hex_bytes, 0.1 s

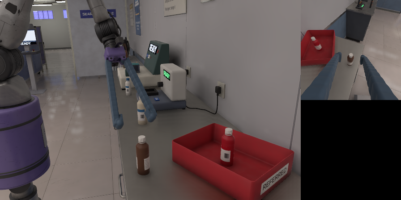R -67 327 815, 29 75 -60, -91 0 -43, 100. Camera 1399, -1 30 95, 100 4 0

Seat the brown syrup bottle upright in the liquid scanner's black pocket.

80080180080080080079B
